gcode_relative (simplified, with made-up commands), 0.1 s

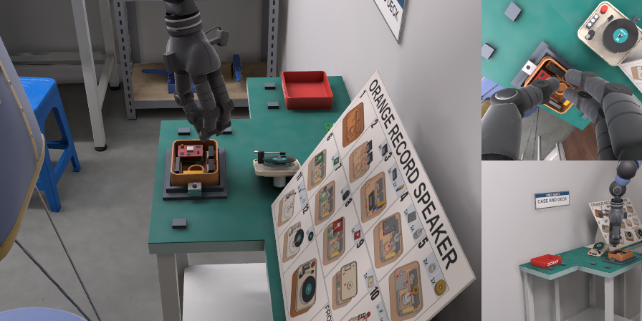R 492 41 895, 16 -14 -98, 59 -78 21, 6, tips 0 -14 176, 15 14 178, -15 14 178. Camera 510 -900 1505, 4 81 -59, 100 -5 0

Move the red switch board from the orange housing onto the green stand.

G91 G1 X-6.3 Y0.5 Z-1.9 A-0.5 B0.0 C6.5 S6.3
